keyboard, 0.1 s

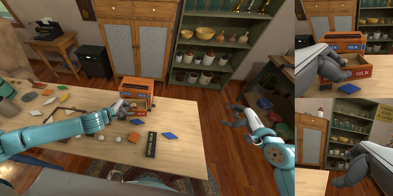R 368 450 278, -35 74 57, 48 -38 79, 41, tips 15 8 124, 15 85 125, 6 43 74. L -80 497 332, 63 76 16, 18 6 -98, 0, tips 16 -34 124, 17 -54 126, 6 -45 63. Base. Camera 652, 0 76 64, 100 0 0

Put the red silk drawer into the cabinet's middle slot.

L> d2 f5 w1 i2 x1
